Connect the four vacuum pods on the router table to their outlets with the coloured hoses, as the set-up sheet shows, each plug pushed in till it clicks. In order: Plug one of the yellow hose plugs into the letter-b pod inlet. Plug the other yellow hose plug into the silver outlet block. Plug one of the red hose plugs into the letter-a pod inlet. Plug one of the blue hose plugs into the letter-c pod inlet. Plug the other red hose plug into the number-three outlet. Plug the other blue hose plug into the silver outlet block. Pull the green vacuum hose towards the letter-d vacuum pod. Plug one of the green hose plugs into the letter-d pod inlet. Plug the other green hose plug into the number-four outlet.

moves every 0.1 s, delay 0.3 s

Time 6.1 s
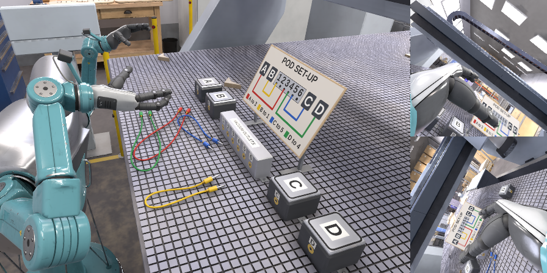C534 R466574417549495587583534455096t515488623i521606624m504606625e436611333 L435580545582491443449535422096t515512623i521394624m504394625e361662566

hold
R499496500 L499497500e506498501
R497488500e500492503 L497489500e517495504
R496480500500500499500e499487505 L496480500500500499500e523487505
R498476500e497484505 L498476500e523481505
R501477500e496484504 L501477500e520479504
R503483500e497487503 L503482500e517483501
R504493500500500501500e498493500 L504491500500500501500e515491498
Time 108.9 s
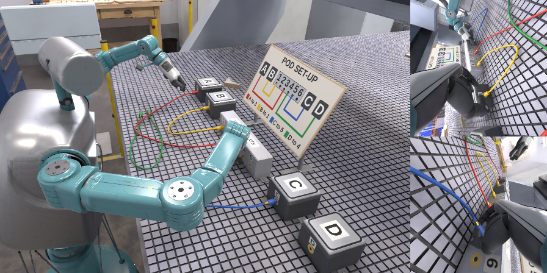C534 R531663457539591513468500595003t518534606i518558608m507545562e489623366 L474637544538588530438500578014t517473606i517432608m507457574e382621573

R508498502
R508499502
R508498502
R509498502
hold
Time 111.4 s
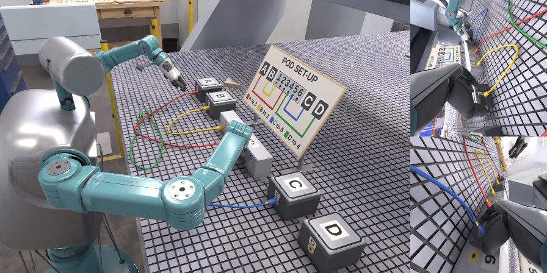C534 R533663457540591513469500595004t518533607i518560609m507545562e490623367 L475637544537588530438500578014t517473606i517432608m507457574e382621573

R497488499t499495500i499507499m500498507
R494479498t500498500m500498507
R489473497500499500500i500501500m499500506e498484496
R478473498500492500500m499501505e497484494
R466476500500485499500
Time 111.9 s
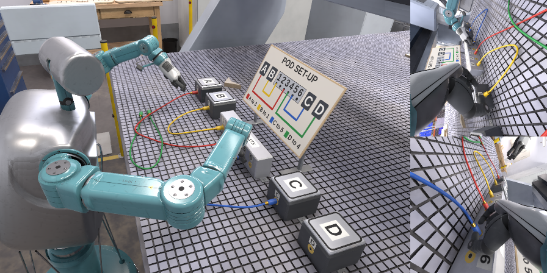C534 R532660457540591513469500595015t517525607i517567608m507544566e489622366 L475637544537588530438500578014t517473606i517432608m507457574e382621573

R455483503501480499500m500500502
R449490505501478499500
R445497506501477499500
R444500507501476499500e500502499
R444502507501476500500
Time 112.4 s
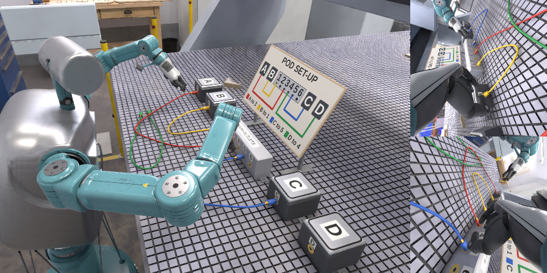C534 R518647457538590521452500588015t517526606i517568608m506544574e488617363 L474637544537588530438500578014t517473606i517432608m507457574e382620573

R445505508501477500500
R445509508501477500500
R446511508501477500500
R447516507501476500500e504508516
R451520507501477500500e504511518
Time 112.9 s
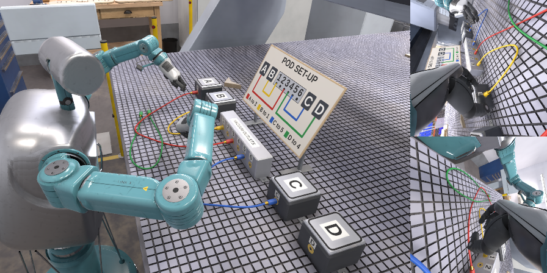C534 R489647461528589536421500561015t517526606i517568608m506543574e488619363 L474637544537588530438500578014t517473606i517432608m507457574e382621573

R464523505501482500500e503515516
R479522503501487500500e502515511
R491514501501493500500
hold
hold
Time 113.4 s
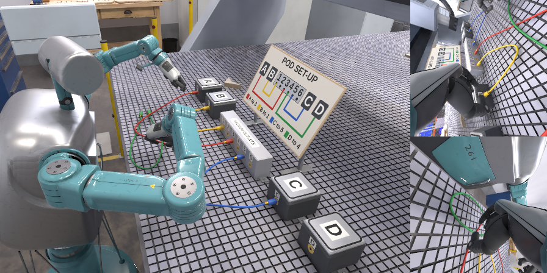C534 R463656466512588546403500526015t517526606i517568608m506543574e490625371 L474637544537588530438500578014t517473606i517432608m507457574e382620573

hold
hold
R501507500499498501500
R500514500499496501500
R500517500
R500517500
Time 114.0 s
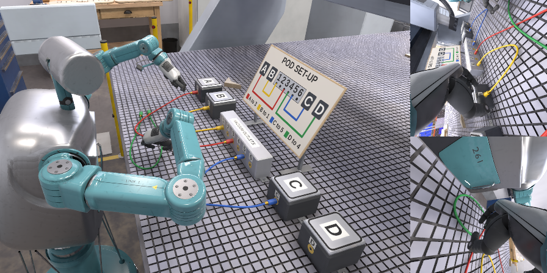C534 R460659466510587548402500520015t517526606i517568608m506543574e491627372 L474637544537588530438500578014t517473606i517432608m507457574e382620573

R500515500
R500512500
R500508500500499500500
R500505500
hold
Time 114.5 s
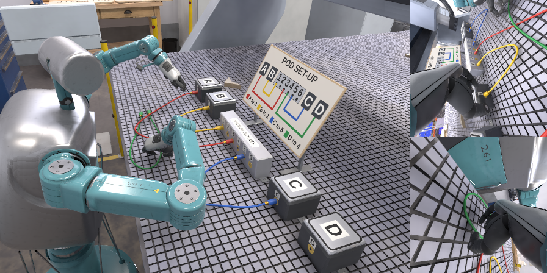C534 R460667466507588547401499516015t517526606i517568608m506543574e490632373 L474637544537588530438500578014t517473606i517432608m507457574e382620573

R500501500
hold
Ri500499500
hold
Rt500505500i500495500
R500500500
Ri500495500
Ri500495500
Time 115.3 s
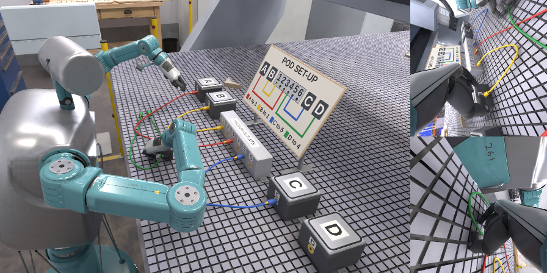C534 R460670466507588547401499515014t517526606i517568608m506543574e490634373 L474637544537588530438500578014t517473606i517432608m507457574e382620573

Rt500501500i501495500
Rt500502500i500495500
Rt500503500i500495500
Rt500503500i500495500
Rt500503500i500495500
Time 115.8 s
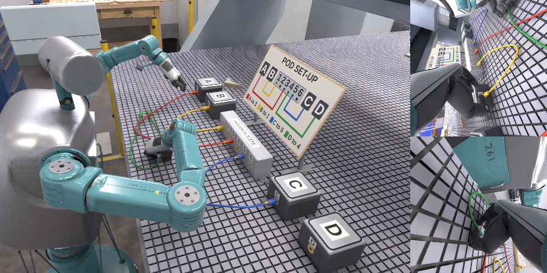C534 R460670466507588547401499515006t517531607i518561608m506543574e490634373 L474637544537588530438500578014t517473606i517432608m507457574e382620573

R501500500t500503500i500495500
Rt500503500i500495500
R500499500t500504499i501495499
R501498497t500504499i501495498
R504497491t500504498
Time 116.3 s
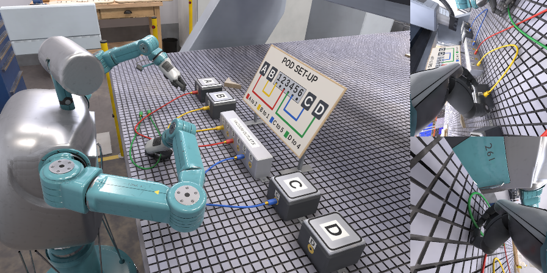C534 R460669466507588547401499515000t517535607i519554608m506543574e490633373 L474637544537588530438500578014t517473606i517432608m507457574e382620573

R507495481t501510494i502491494m500500498
R511495469t502516490i503486490m500500497e494495468
R514495462t502518489i504484489m500500497
R516497460i504484489m500500497
R516498460t502519488i504483488m500500497
